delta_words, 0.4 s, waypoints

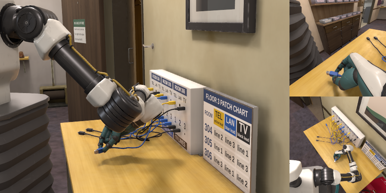R -157 446 1347, -48 76 -44, -68 0 74, 1, tips 16 35 123, 16 58 125, 6 45 63, -10 43 56, -22 42 51. Base. Camera 496, 0 19 98, 100 2 0

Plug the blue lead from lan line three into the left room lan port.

R right 6 up 11 away 23 tipaway 4 tipright 3 close 1t502515495i503485494m500500500r500500500l500500500 B500500500
